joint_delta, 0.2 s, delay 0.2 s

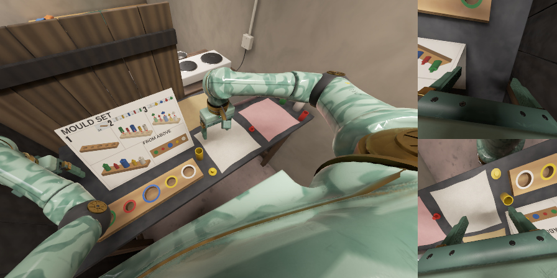R joints 69 51 -74 118 111 -114 102, 402 -216 190, -1 1 -100, 0 100 1, 89. L joints 44 -10 35 86 90 147 84, 496 355 132, 0 0 -100, 0 100 0, 110. Torso joints 380. Base. Head -28 55. Camera 115 -34 625, 50 -26 -82, -46 -89 0

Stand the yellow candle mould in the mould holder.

R459378467421405535525482
